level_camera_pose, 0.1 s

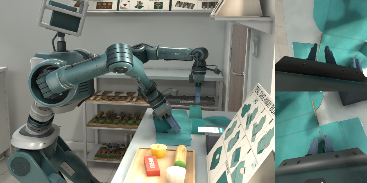R 164 454 1397, 59 80 -10, -15 -1 -99, 22. L 279 380 1609, -2 100 -1, -15 -1 -99, 26. Base. Camera 476, 0 21 98, 100 0 0
R541614599559580490485499401022 L570595652498600499485499401026 B500500500

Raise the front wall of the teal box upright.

R541616599560579490485499401022
